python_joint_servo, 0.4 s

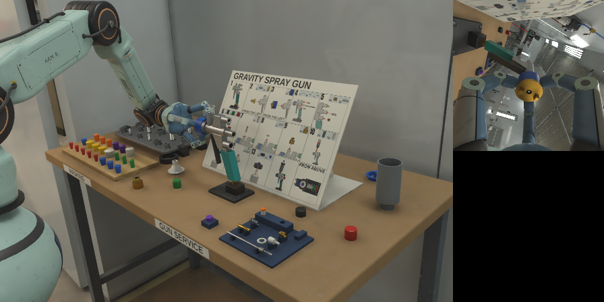R joints -25 58 82 -70 106 156, 484 -6 945, -1 -100 0, -7 0 100, 38, tips 0 -26 133, 24 14 133, -23 14 132. Torso joints 260. Base. Camera -170 -836 1268, 62 70 -35, 73 -68 -7
arm.servo_j([-0.429, 1.019, 1.429, -1.216, 1.843, 2.723])
arm.gripper.move(0.038)
arm.move_thumb(0.000, -0.026, 0.133)
arm.move_index(0.024, 0.014, 0.133)
arm.move_middle(-0.023, 0.014, 0.132)
torso.move(0.260)
base.move(0.000, 0.000, 0.000)

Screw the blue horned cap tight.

arm.servo_j([-0.429, 1.019, 1.425, -1.214, 1.842, 2.173])
arm.gripper.move(0.050)
arm.move_thumb(0.000, -0.032, 0.133)
arm.move_index(0.028, 0.017, 0.134)
arm.move_middle(-0.028, 0.016, 0.133)
